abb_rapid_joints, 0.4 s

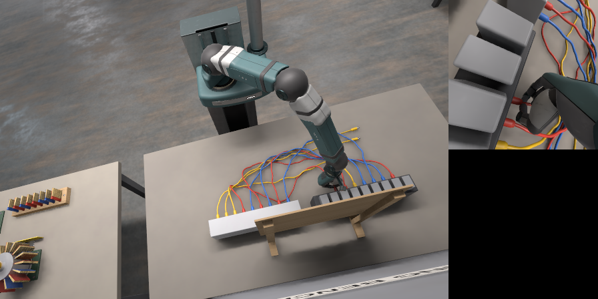R joints -42 71 78 28 150, 501 399 858, 22 60 -77, -23 -74 -63, 0, tips 15 39 105, 19 52 108, 6 45 63. Torso joints 817. Base. Camera 799 77 2004, -45 -11 -89, 12 98 -18
MoveAbsJ [-41.8,70.9,78.3,28.0,150.0], vmax, fine, tool0;
g_MoveTo 0.0;
Set_thumb [15.4,38.6,105.2];
Set_index [19.2,52.4,107.6];
Set_middle [6.4,44.9,62.8];
Set_torso [817.2];
Set_base [0.0,0.0,0.0];

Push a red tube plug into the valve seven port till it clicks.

MoveAbsJ [-41.9,70.8,78.7,27.7,150.0], vmax, fine, tool0;
g_MoveTo 0.1;
Set_thumb [17.9,37.0,104.7];
Set_index [18.6,56.4,106.1];
Set_middle [6.4,42.9,69.0];
Set_base [-0.2,0.0,0.0];
